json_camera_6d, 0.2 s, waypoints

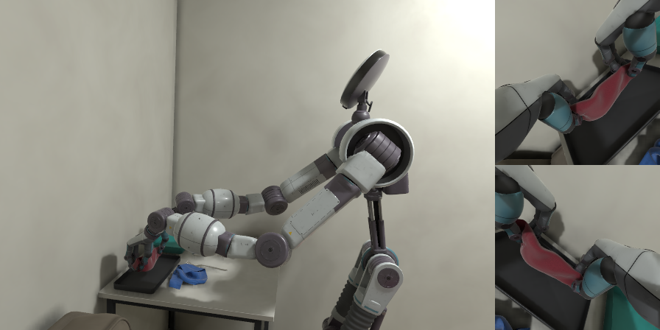R -413 389 1535, -5 99 15, -100 -5 -1, 3, tips 22 48 152, 30 72 155, 6 71 154. L -438 412 1370, -6 99 14, 93 11 -36, 0, tips 21 -53 151, 30 -71 154, 6 -69 152. Base. Camera 704, 6 -99 -14
{"right": {"position": [-0.413, 0.389, 1.535], "rotation": [0.001, 0.148, -0.989, -0.999, -0.053, -0.009], "gripper": 0.003, "thumb": [0.022, 0.048, 0.152], "index": [0.030, 0.072, 0.155], "middle": [0.006, 0.071, 0.154]}, "left": {"position": [-0.438, 0.412, 1.370], "rotation": [0.371, -0.109, 0.922, 0.926, 0.110, -0.360], "gripper": 0.000, "thumb": [0.021, -0.053, 0.151], "index": [0.030, -0.071, 0.154], "middle": [0.006, -0.069, 0.152]}, "base": [0.000, 0.000, 0.000]}

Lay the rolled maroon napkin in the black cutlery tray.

{"right": {"position": [-0.413, 0.391, 1.535], "rotation": [0.003, 0.147, -0.989, -0.999, -0.053, -0.011], "gripper": 0.000, "thumb": [0.023, 0.063, 0.147], "index": [0.030, 0.060, 0.150], "middle": [0.007, 0.067, 0.151]}, "left": {"position": [-0.439, 0.414, 1.371], "rotation": [0.371, -0.109, 0.922, 0.926, 0.110, -0.360], "gripper": 0.000, "thumb": [0.024, -0.064, 0.147], "index": [0.029, -0.061, 0.150], "middle": [0.006, -0.068, 0.152]}, "base": [0.000, 0.000, 0.000]}
